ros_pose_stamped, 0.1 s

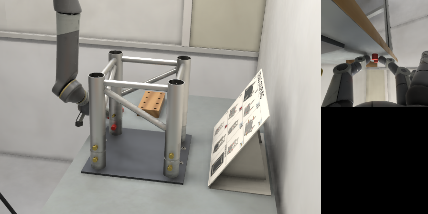R 542 331 22, 39 66 -64, -84 54 4, 22, tips 0 -24 175, 30 124 157, 0 21 178, -30 122 160. Base. Camera 873 -1245 775, -7 91 -41, 99 9 4
pose: {position: {x: 0.5419, y: 0.3312, z: 0.0217}, orientation: {x: -0.428, y: 0.797, z: 0.220, w: 0.364}}
gripper: {position: 0.0216}
thumb: {thumb_x: 0.0000, thumb_y: -0.0238, thumb_z: 0.1754}
index: {index_x: 0.0303, index_y: 0.1244, index_z: 0.1571}
middle: {middle_x: 0.0000, middle_y: 0.0211, middle_z: 0.1780}
ring: {ring_x: -0.0303, ring_y: 0.1218, ring_z: 0.1596}
base: {forward: 0.0000, left: 0.0000, turn_left: 0.000}

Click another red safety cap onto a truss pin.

pose: {position: {x: 0.5410, y: 0.3316, z: 0.0203}, orientation: {x: -0.429, y: 0.798, z: 0.220, w: 0.362}}
gripper: {position: 0.0136}
thumb: {thumb_x: 0.0000, thumb_y: -0.0199, thumb_z: 0.1754}
middle: {middle_x: 0.0000, middle_y: 0.0174, middle_z: 0.1780}
ring: {ring_x: -0.0303, ring_y: 0.1247, ring_z: 0.1568}
